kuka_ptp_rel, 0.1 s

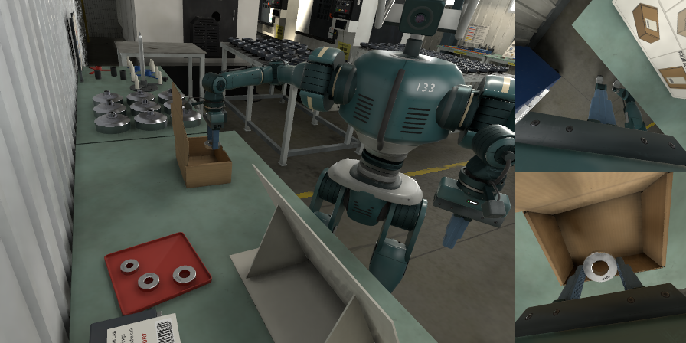R joints 104 137 -107 122 78 -89 25, 135 -543 966, 1 1 -100, -63 -78 -1, 56. L joints 101 58 -99 129 95 -86 71, 349 202 1050, 1 -1 -100, 0 -100 1, 0. Torso joints 463. Base. Camera 992 82 1454, -78 -39 -49, -50 86 9

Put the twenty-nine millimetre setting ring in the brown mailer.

R: PTP_REL {A1 0.09, A2 0.98, A3 0.35, A4 -3.26, A5 0.00, A6 0.31, A7 -4.20}
R: GRIP(47.7)
L: PTP_REL {A1 -0.16, A2 -0.01, A3 -0.12, A4 0.01, A5 -0.23, A6 0.14, A7 0.02}
SET_torso({t1 1.4})
